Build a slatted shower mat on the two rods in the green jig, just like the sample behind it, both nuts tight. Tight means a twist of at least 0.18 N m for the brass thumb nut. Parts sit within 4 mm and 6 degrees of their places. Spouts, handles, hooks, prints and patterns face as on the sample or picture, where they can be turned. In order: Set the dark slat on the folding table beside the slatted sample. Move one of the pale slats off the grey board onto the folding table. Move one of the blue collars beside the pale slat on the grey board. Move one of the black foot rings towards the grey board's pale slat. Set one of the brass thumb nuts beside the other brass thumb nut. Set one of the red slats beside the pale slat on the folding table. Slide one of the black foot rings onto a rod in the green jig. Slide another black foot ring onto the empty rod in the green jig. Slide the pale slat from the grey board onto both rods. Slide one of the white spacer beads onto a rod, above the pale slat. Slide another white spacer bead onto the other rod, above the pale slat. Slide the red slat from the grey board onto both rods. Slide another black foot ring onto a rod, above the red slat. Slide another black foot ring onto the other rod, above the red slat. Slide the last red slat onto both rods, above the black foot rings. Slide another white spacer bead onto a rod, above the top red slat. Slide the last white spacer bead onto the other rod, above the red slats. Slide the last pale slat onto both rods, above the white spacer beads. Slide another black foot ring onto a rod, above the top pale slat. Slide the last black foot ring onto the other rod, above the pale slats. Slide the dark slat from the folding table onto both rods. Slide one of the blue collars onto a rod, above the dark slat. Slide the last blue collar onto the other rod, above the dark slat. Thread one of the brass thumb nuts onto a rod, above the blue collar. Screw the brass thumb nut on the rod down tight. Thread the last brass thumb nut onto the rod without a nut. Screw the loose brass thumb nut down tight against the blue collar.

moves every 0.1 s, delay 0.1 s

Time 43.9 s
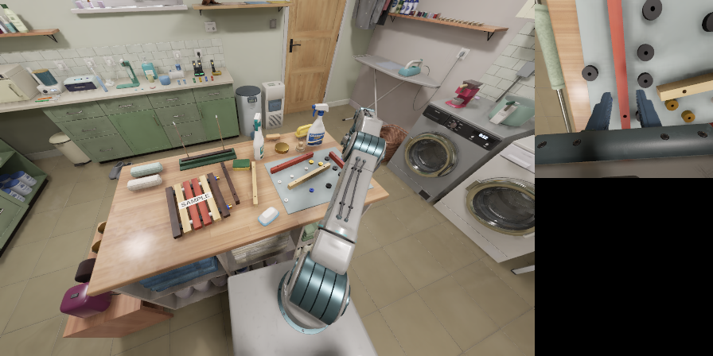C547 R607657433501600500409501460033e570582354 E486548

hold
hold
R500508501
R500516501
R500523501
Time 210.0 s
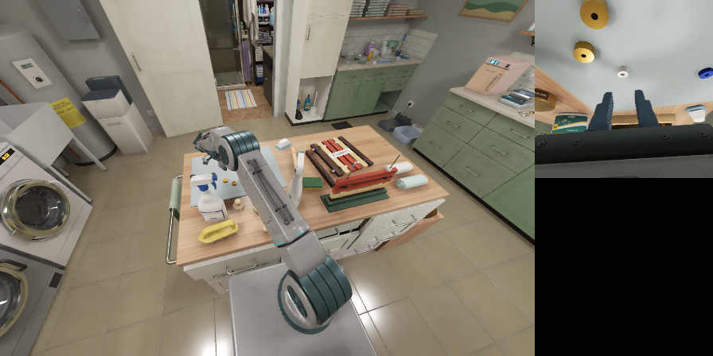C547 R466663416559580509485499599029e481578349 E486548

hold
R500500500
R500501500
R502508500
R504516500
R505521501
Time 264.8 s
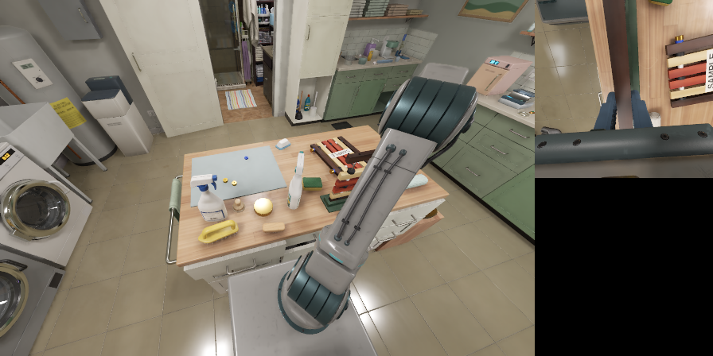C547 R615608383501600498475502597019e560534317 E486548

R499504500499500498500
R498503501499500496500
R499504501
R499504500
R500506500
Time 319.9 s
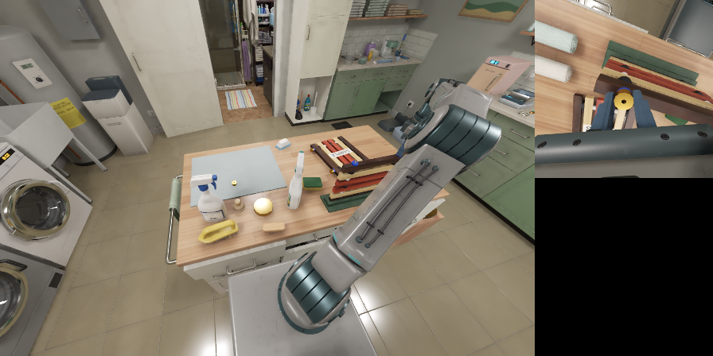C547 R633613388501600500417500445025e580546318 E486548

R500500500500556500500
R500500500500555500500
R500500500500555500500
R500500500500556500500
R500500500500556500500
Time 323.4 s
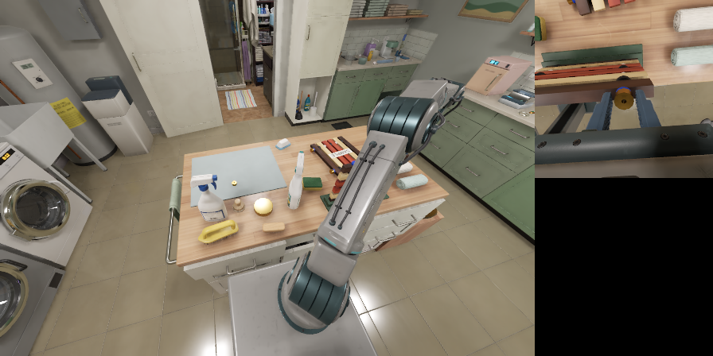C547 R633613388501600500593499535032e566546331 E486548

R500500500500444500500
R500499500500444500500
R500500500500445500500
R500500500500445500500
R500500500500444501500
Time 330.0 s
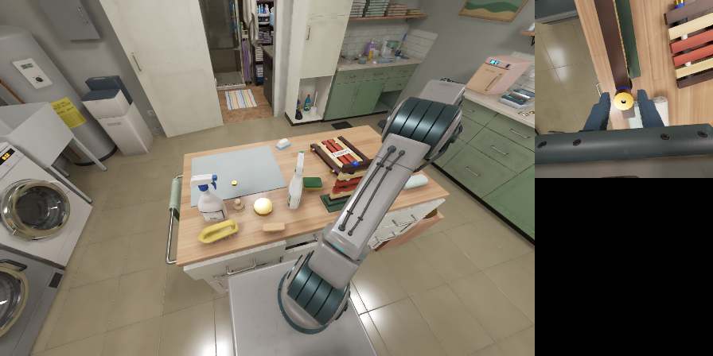C547 R633613388501600500486500599037e571545326 E486548

R500499500
R500491500
R499480500
R489478504500497500500
R474485511500493500500
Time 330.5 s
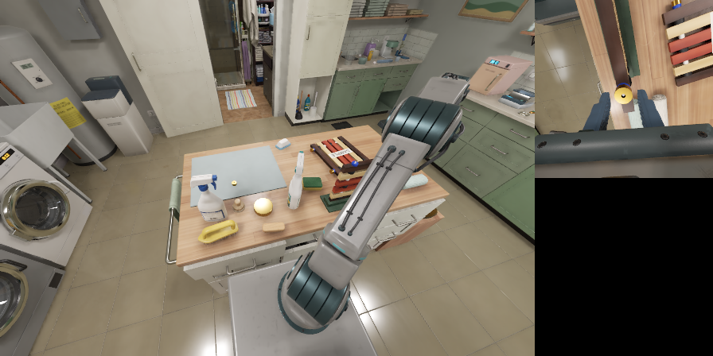C547 R633608388501600500486500599037e571545326 E486548

R460497518500489500500
R453507521500487500500
R450513522500486500500
R450515522500486500500
R449514521500487500500
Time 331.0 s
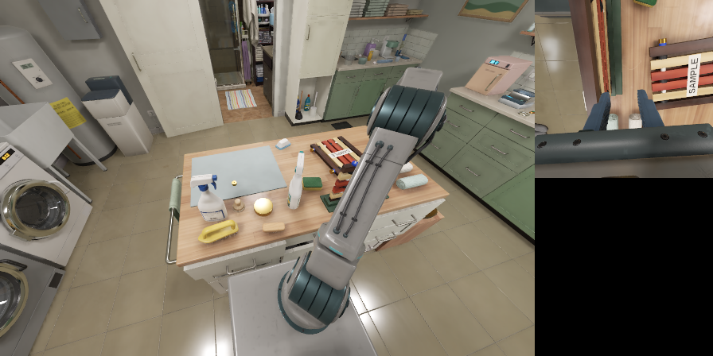C547 R610609398501600500465500594037e561540326 E486548

R449512520500487500500
R448511518500486500500
R447510516500486501500
R446508514500486501500
R446506511500485500500
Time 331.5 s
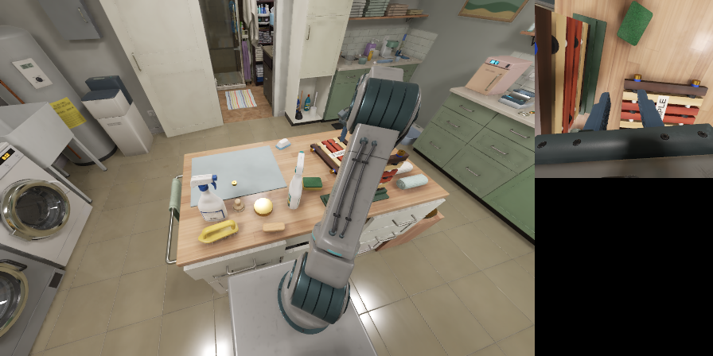C547 R583616408500600500443500582037e551538329 E486548

R445504508501483500500
R444503505500482500500e485494497
R445506502500483500500e486496497
R445510501500484501500e485497499
R446514499500485501500e485498501
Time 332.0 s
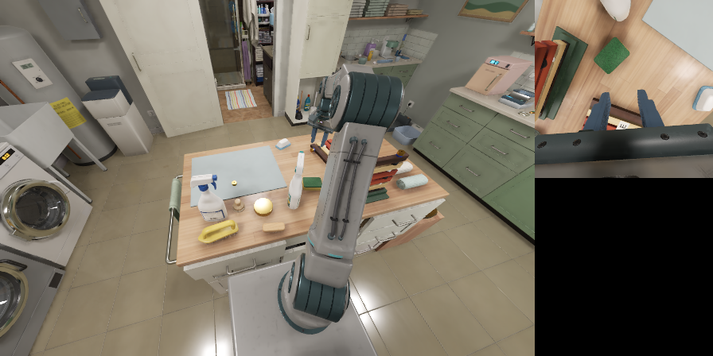C547 R553619411501600500420500560037e542535328 E486548

R447516498500485500500
R447520497500486500500
R448522496500487500500
R449524495500488500500
R450524495500488500500
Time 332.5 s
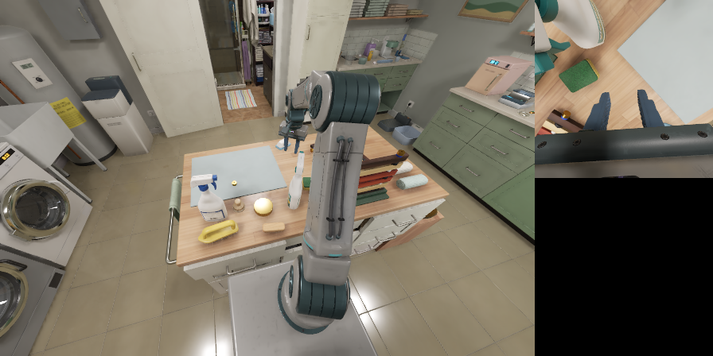C547 R525629410501600500407500538037e533535329 E486548

R450525495500487501500
R450526495500486501500
R451527494500486500500
R451526494500486500500
R451525494500486500500
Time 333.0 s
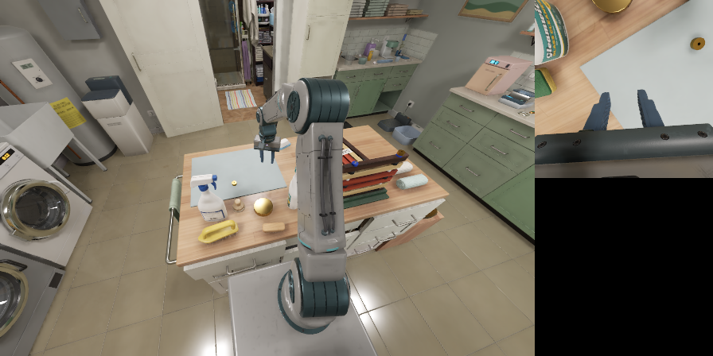C547 R501642408500600500401500516037e524540335 E486548

R451525494500486500500
R450526494500486501500
R451526494500486501500e480519515
R453525495501487500500e479520514
R455524495501487500500e477521512
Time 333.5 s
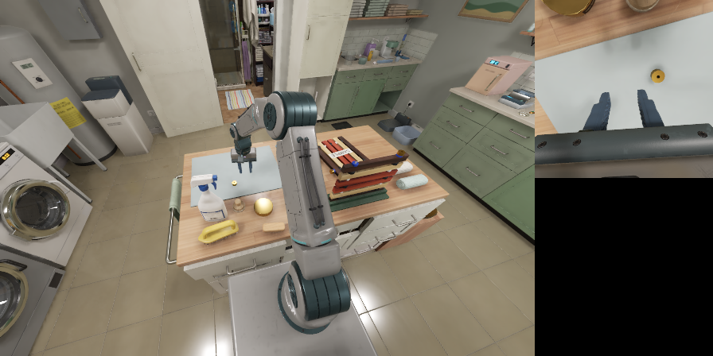C547 R472657404500600500401500488037e512548342 E486548

R464519496500490500500e480518509
R475513497500493501500
R487506499500496501500
hold
hold
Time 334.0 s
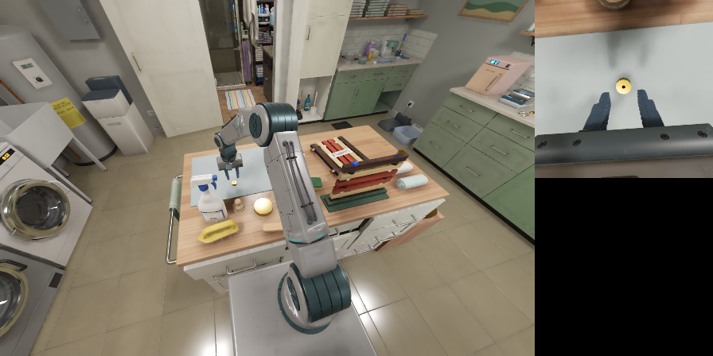C547 R457664403500600500404500474037e503556347 E486548

R501500500
hold
hold
R500508500
R501516500
R500522500500499500500
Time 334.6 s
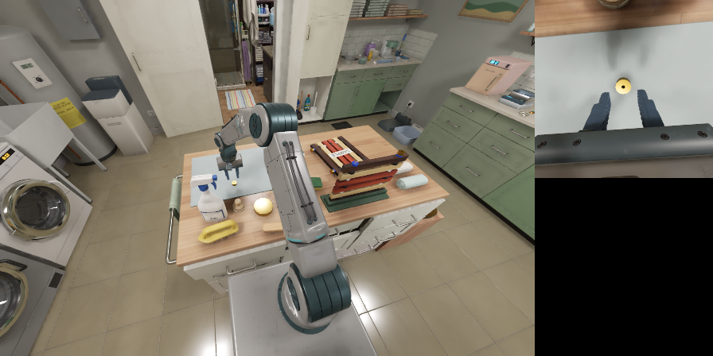C547 R457666403500600500403500474037e503557347 E486548

R500521500
R500518500
R500514500
R500508500
R500503500
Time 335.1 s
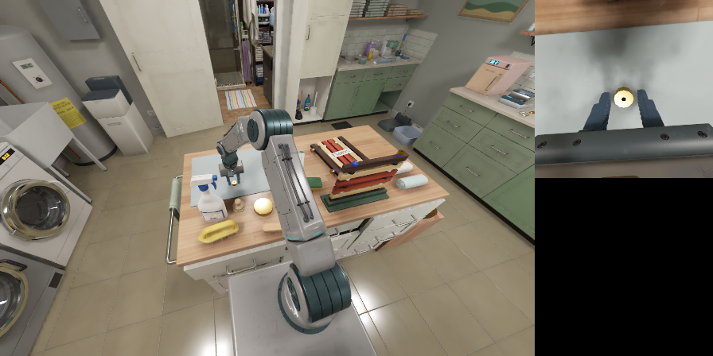C547 R457676403500600500404500473037e501562350 E486548

hold
hold
R500499500500500499478
hold
R500500500
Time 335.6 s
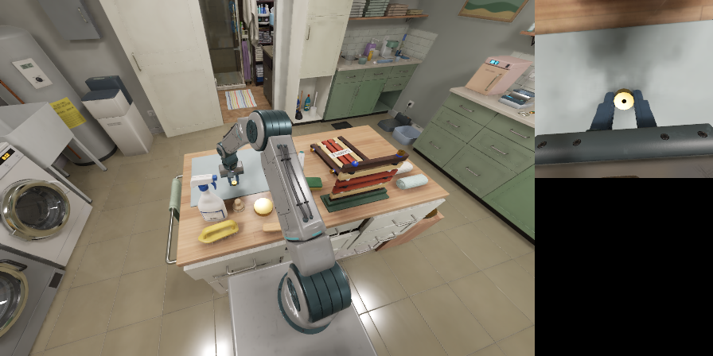C547 R457676403500600500404500473025e501563350 E486548

hold
R501498500
R500488500
R501477500500497501500
R506467499500491501500
R514463497500486500500
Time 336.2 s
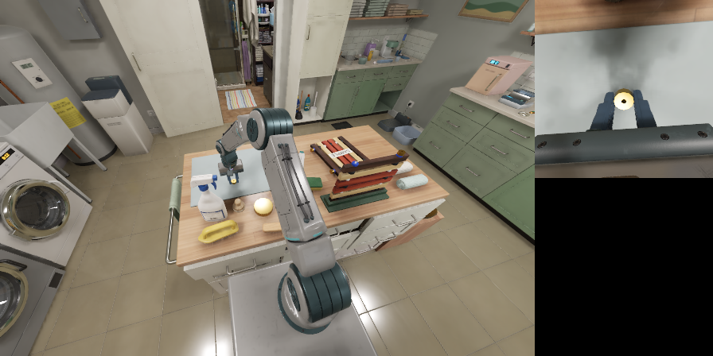C547 R458672403500600500404500471025e502560349 E486548

R523460495500485500500
R530459493500486500500
R534458492500486500500
R535458492499485499500
R536459492499484499500
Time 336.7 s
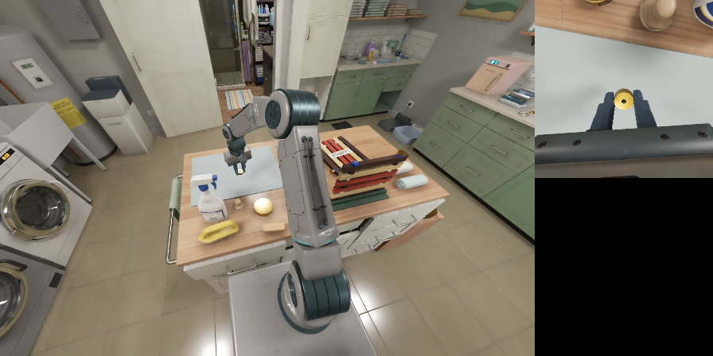C547 R470651400500600501415500448025e514545340 E486548

R536459493499483500500
R536459493500483500500
R535459492500484500500
R535459492500484500500
R536459492499483500500
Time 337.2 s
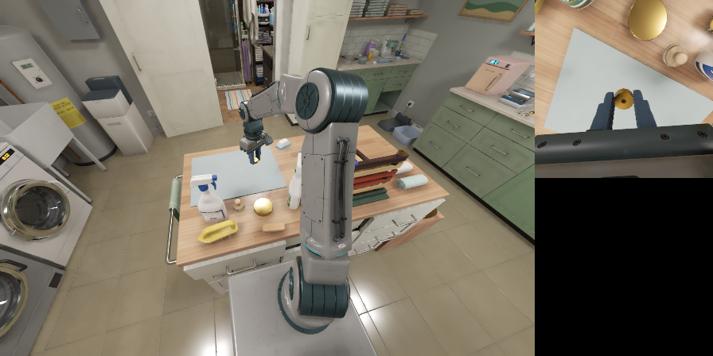C547 R489629396500600501434501425025e528533326 E486548

R537461492499483500500
R538463492500483500500
R543469491500483499500
R547475490500482499500
R550484490500482500500
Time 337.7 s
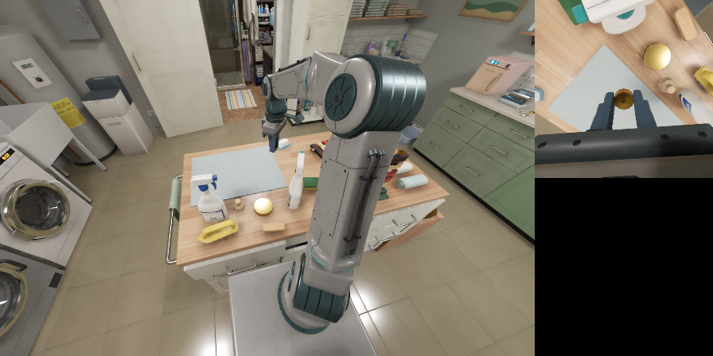C547 R510609391501600500461501408025e535525311 E486548

R552490489500482500500
R553496489499483500500
R553499489499483500500
R553501489500483500500
R554500489500483499500e512499489
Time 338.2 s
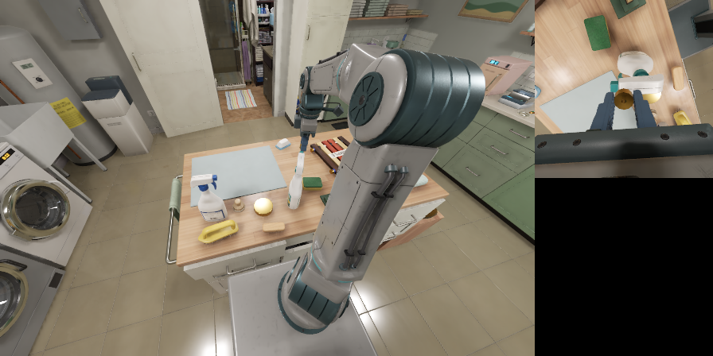C547 R537604385501600500492500400025e540522301 E486548

R553500488500484499500
R554500489500484500500
R553500489500483500500
R552501489500483500500
R548504489500485500500
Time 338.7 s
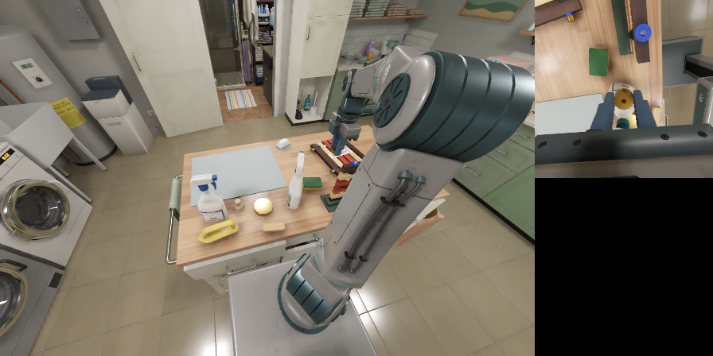C547 R563604380501600500519500402025e546522297 E486548

R542507491500487499500
R527511494500491499500
R513512497
R504509499500499500500
hold
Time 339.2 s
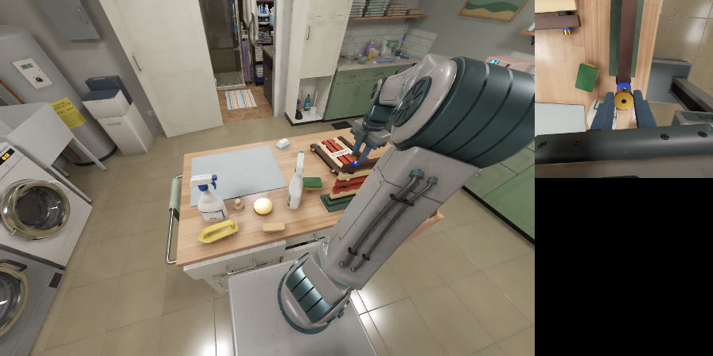C547 R584608375502600500541499409025e552524297 E486548

hold
hold
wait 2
R499501501
R499503501
R499505500
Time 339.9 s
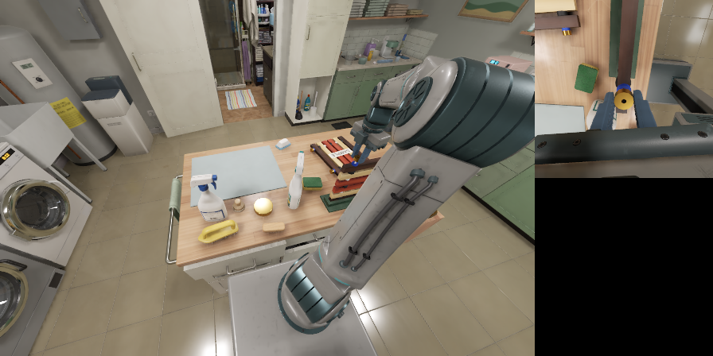C547 R584610375502600500541499409025e553524298 E486548

R500505500
R500504500
R500504500
R500503500
R500502500
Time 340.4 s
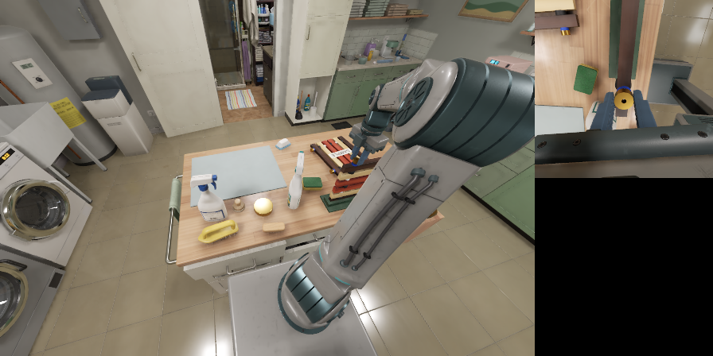C547 R584612375502600500541499409025e553524298 E486548

R500501500500499500500
hold
R500501500500500500500
hold
R500501500500504500500
R500501500500521500500
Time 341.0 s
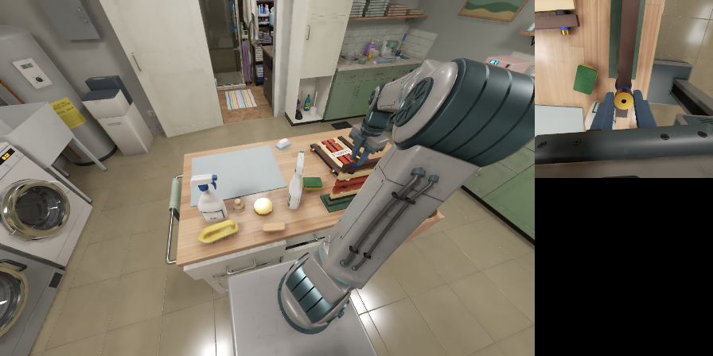C547 R584612375502600500542499409025e553524298 E486548

R500501500500541500500
R500501500500551500500
R499501500500553500500
R499501500500553500500
R499501500500553500500
